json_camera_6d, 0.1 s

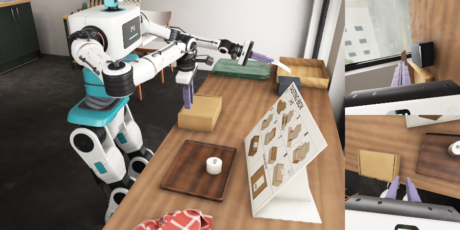R 65 -48 1214, 9 75 66, -31 65 -70, 25. L 526 -287 1631, 94 33 -12, -22 83 51, 0. Base. Camera 685, -1 -88 -47
{"right": {"position": [0.065, -0.048, 1.214], "rotation": [0.948, 0.141, -0.287, -0.308, 0.647, -0.698], "gripper": 0.025}, "left": {"position": [0.526, -0.287, 1.631], "rotation": [-0.269, 0.451, -0.851, -0.222, 0.831, 0.511], "gripper": 0.000}, "base": [0.000, 0.000, 0.000]}

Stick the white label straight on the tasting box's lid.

{"right": {"position": [0.065, -0.048, 1.214], "rotation": [0.947, 0.140, -0.288, -0.308, 0.647, -0.698], "gripper": 0.025}, "left": {"position": [0.525, -0.288, 1.632], "rotation": [-0.270, 0.451, -0.851, -0.220, 0.831, 0.510], "gripper": 0.000}, "base": [0.000, 0.000, 0.000]}
